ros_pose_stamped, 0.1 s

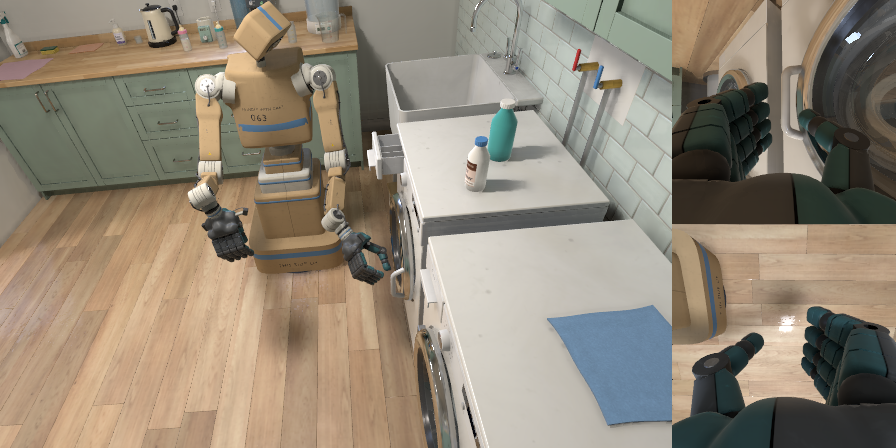R 628 -122 593, -1 28 -96, 100 0 -1, 60, tips 0 -44 181, 43 41 184, 14 41 184, -14 41 184, -43 41 184. L 715 401 483, 59 60 -54, -71 70 0, 42, tips 0 36 180, 43 -32 184, 14 -32 184, -14 -32 184, -43 -32 184. Camera 1801 325 1683, -75 -5 -66, 2 100 -10
right_pose: {position: {x: 0.6275, y: -0.1224, z: 0.5931}, orientation: {x: -0.701, y: -0.699, z: -0.096, w: 0.104}}
right_gripper: {position: 0.0602}
right_thumb: {thumb_x: 0.0000, thumb_y: -0.0445, thumb_z: 0.1806}
right_index: {index_x: 0.0427, index_y: 0.0415, index_z: 0.1838}
right_middle: {middle_x: 0.0142, middle_y: 0.0415, middle_z: 0.1838}
right_ring: {ring_x: -0.0142, ring_y: 0.0415, ring_z: 0.1838}
right_little: {little_x: -0.0427, little_y: 0.0415, little_z: 0.1838}
left_pose: {position: {x: 0.7151, y: 0.4008, z: 0.4825}, orientation: {x: -0.339, y: 0.808, z: 0.188, w: 0.443}}
left_gripper: {position: 0.0417}
left_thumb: {thumb_x: 0.0000, thumb_y: 0.0357, thumb_z: 0.1803}
left_index: {index_x: 0.0427, index_y: -0.0318, index_z: 0.1836}
left_middle: {middle_x: 0.0142, middle_y: -0.0318, middle_z: 0.1836}
left_ring: {ring_x: -0.0142, ring_y: -0.0318, ring_z: 0.1836}
left_little: {little_x: -0.0427, little_y: -0.0318, little_z: 0.1836}

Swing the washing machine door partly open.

right_pose: {position: {x: 0.6273, y: -0.1223, z: 0.5927}, orientation: {x: -0.701, y: -0.699, z: -0.096, w: 0.104}}
right_gripper: {position: 0.0605}
right_thumb: {thumb_x: 0.0000, thumb_y: -0.0450, thumb_z: 0.1809}
right_index: {index_x: 0.0427, index_y: 0.0415, index_z: 0.1837}
right_middle: {middle_x: 0.0142, middle_y: 0.0412, middle_z: 0.1838}
right_ring: {ring_x: -0.0142, ring_y: 0.0413, ring_z: 0.1838}
right_little: {little_x: -0.0427, little_y: 0.0415, little_z: 0.1837}
left_pose: {position: {x: 0.7230, y: 0.4077, z: 0.4756}, orientation: {x: -0.337, y: 0.807, z: 0.191, w: 0.446}}
left_gripper: {position: 0.0378}
left_thumb: {thumb_x: 0.0000, thumb_y: 0.0327, thumb_z: 0.1803}
left_index: {index_x: 0.0427, index_y: -0.0278, index_z: 0.1837}
left_middle: {middle_x: 0.0142, middle_y: -0.0278, middle_z: 0.1837}
left_ring: {ring_x: -0.0142, ring_y: -0.0278, ring_z: 0.1837}
left_little: {little_x: -0.0427, little_y: -0.0278, little_z: 0.1837}
